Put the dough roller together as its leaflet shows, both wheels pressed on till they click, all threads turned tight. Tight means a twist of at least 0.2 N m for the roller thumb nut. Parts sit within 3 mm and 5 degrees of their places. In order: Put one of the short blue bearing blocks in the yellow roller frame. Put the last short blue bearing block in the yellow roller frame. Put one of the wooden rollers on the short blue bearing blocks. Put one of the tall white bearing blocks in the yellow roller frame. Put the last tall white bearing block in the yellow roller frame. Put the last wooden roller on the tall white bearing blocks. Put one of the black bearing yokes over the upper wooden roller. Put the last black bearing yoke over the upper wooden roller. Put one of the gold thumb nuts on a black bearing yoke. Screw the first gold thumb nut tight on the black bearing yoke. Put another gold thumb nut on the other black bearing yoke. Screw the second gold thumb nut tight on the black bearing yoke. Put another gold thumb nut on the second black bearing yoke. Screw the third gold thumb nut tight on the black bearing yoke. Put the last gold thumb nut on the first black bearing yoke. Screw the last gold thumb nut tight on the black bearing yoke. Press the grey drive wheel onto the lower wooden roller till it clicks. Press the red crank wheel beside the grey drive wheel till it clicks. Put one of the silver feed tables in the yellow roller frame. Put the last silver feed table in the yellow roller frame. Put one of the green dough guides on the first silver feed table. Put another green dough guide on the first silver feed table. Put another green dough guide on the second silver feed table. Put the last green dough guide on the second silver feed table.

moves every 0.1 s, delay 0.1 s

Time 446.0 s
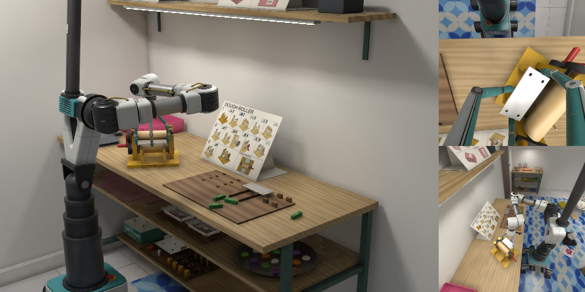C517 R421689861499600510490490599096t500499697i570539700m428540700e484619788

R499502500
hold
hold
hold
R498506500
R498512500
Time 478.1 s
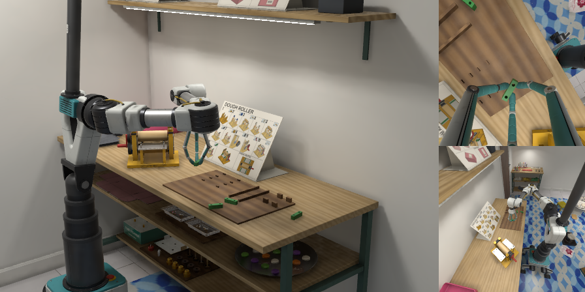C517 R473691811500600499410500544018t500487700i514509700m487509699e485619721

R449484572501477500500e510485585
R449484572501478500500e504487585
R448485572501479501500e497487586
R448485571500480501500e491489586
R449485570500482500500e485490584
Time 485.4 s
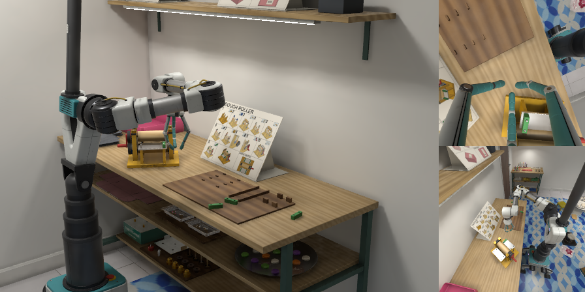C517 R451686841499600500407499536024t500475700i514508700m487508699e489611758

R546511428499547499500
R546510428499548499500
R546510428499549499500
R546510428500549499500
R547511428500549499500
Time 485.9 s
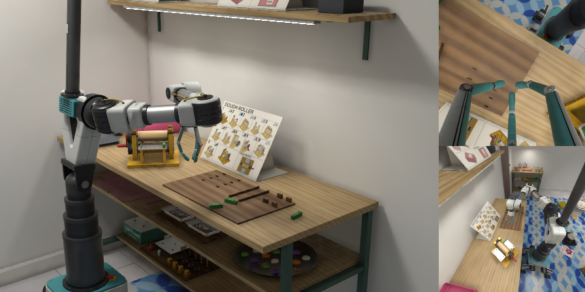C517 R470690813499600500447499585024t500475700i514508700m487508699e485617723

R547511427499548499500
R547510428499547499500
R547510428499545499500
R547510428499542499500
R546510428499539499500
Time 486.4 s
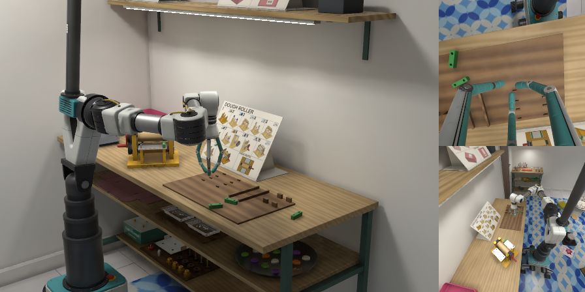C517 R490695785499600501509499600024t500475700i514508700m487508699e471624695

R545510429499535499500
R541509435499529499500
R535509445499522499500
R524512461499514499500
R515515477
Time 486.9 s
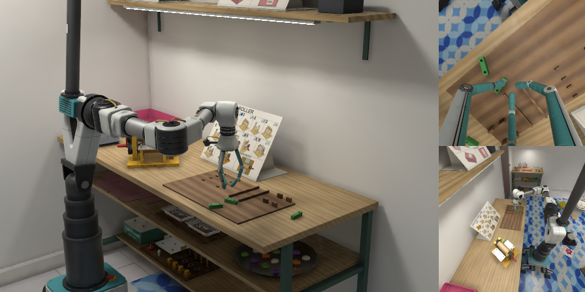C517 R507699758499600500552500585024t500475700i514508700m487508699e458628680

R506513489
R502508496
hold
hold
R498500500500500500500
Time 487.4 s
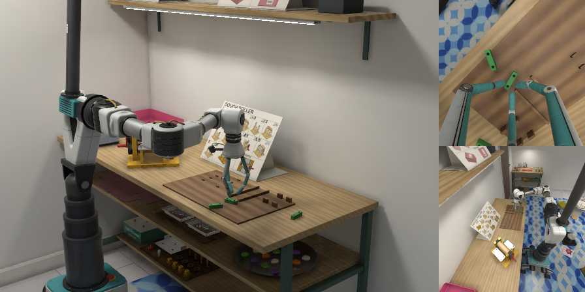C517 R511703752500600500558500582024t500475700i514508700m487508699e456628679

hold
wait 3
R498504500
R498509500
R498517500
R498521500
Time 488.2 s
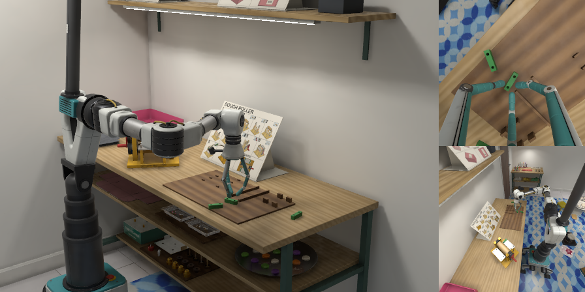C517 R511705752500600500558500582024t500475700i514508700m487508699e456628678

R498519499
R497513499
R497507499
hold
hold
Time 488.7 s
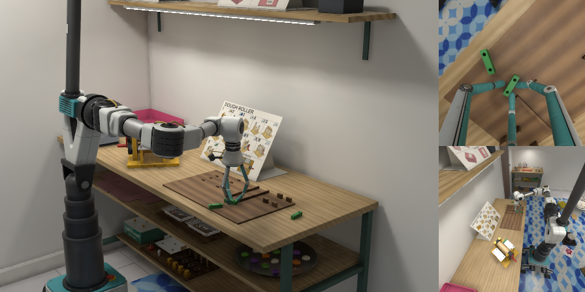C517 R510711752500600500558500582024t500475700i514508700m487508699e456628678

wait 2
Rt500505501
hold
Rt500505500
Rt500507499
Rt500507499
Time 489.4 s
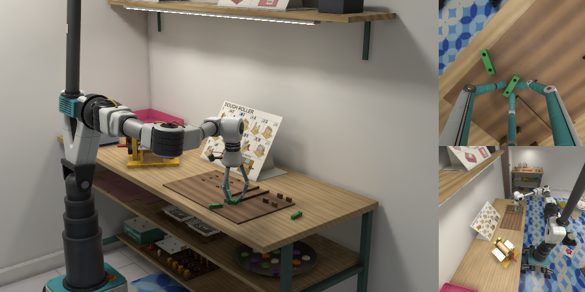C517 R510712752500600500558500582021t500480701i514508700m487508699e456629678

Rt500507499
Rt500507499i500499499
Rt500508499i500498499m499498500
Rt500508498i499496499m499496500
Rt500510497i499494499m499494500
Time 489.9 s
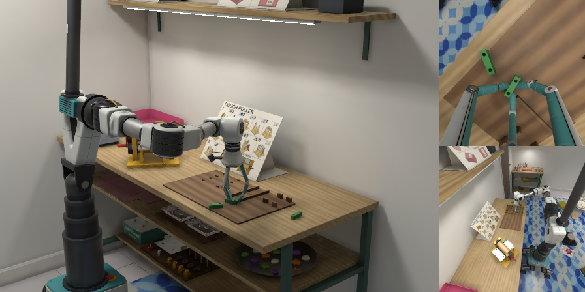C517 R510712752500600500558500582018t500486701i514510700m487510700e456629678

Rt500509497i499492498m499493499
Rt500509497i498491498m500492498
hold
hold
R499494500
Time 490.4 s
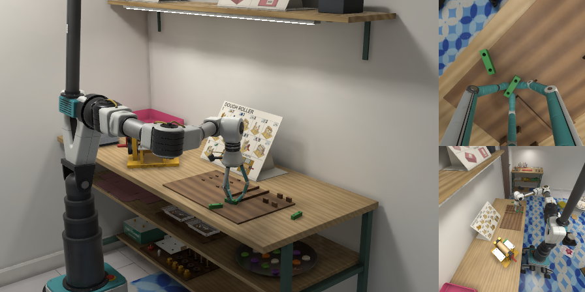C517 R510712752500600500558500582018t500486701i513508699m486508699e456629678

R498487500
R499480500
R498477500
R499481500
R499488500
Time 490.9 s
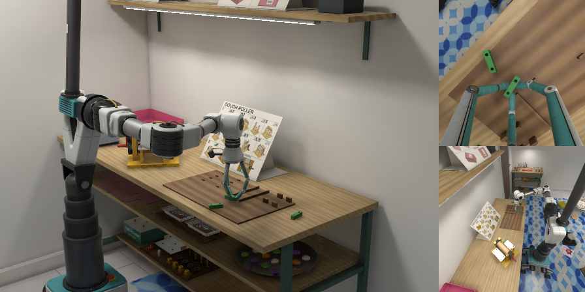C517 R510707752500600500558500582018t500486701i513508699m486508699e455628678

hold
hold
hold
hold
R497493502
R495487506500501500500
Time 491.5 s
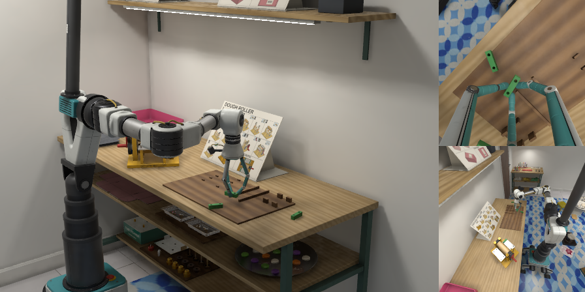C517 R511704751500600500558500582018t500486701i513508699m486508699e455628678

R489484518500502500500
R481484532500504500500
R471486549500506500500
R463487563500508500500
R457487571500510500500
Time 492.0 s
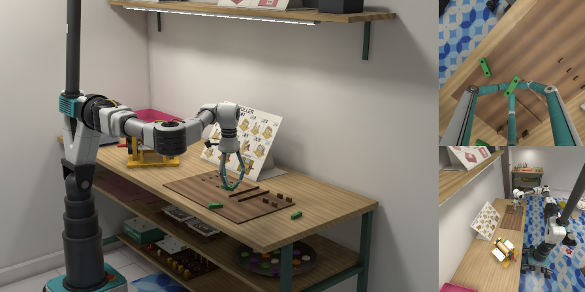C517 R506699760500600500561500579018t500486701i513508699m486508699e459627681

R455487575500512500500e539492543
R454487576500513501500
R453487576500514501500
R452487575500515501500
R449487573500516501500
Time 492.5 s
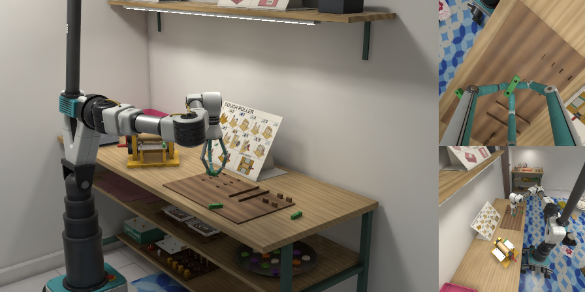C517 R489694789500600499572501569018t500486701i513508699m486508699e474625699

R447487572501517500500
R445487570501517500500e526486573
R442487567501517500500e521485575
R439487565500517501500e516482578
R435487562500517501500
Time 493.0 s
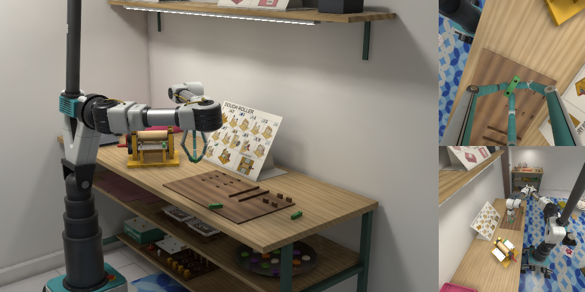C517 R469689817500600499586501551018t500486701i513508699m486508699e487619728

R433487560500517501500
R431488557501517501500
R430487555501516501500
R429488553501515501500e486483580
R428487553501514501500
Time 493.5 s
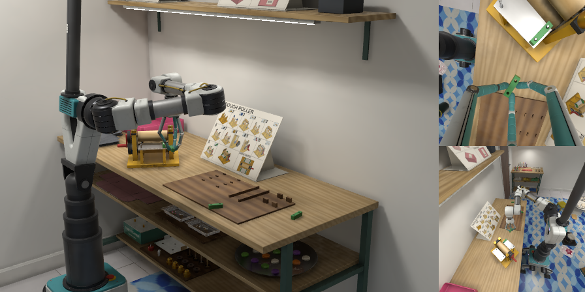C517 R444685841499600499595501531018t500486701i513508699m486508699e489613762

R428488552500512500500
R431488551501511500500
R439492544501509501500
R451497535501507501500
R467506523
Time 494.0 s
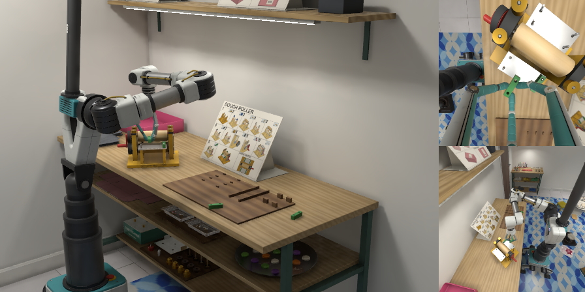C517 R417680861499600499599501514018t500486701i513508699m486508699e479606794

R481514513
R491514505
R496509502
R498504501
hold
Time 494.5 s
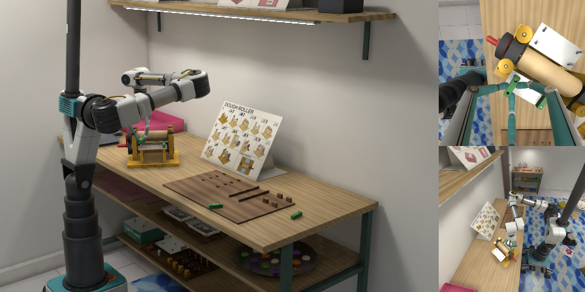C517 R409684867498600500599502511018t500486701i513508699m486508699e475607802

R499501500
R499501500
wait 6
R499500500
hold
hold
hold
hold
hold
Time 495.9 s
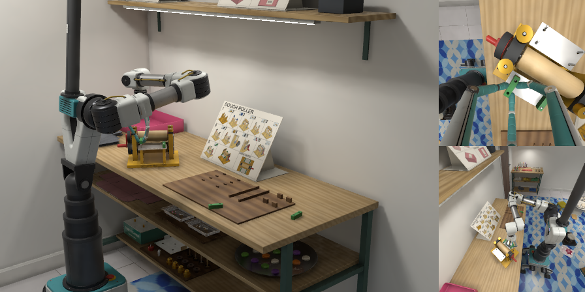C517 R409684867498600500599502511018t500486701i513508699m486508699e475608802

R498501500
R498502499500500499500
hold
R498502500
R498502500
R498503500
R498503500
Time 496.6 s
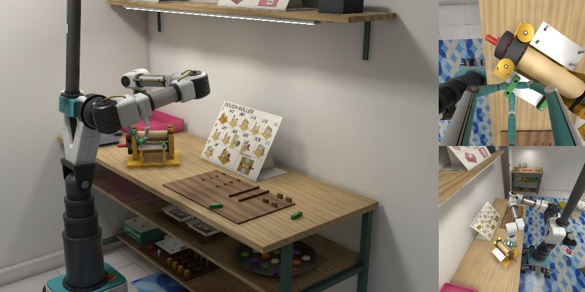C517 R409685867498600500599502511018t500486701i513508699m486508699e475608802

R498503500
hold
R499502500
hold
hold
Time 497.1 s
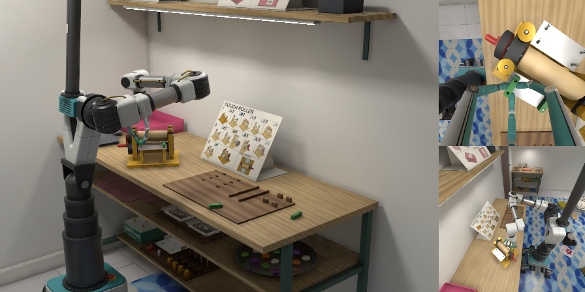C517 R409686867499600500599501511018t500486701i513508699m486508699e475609803

hold
R499504500
R498508500
R498511500
R498510501
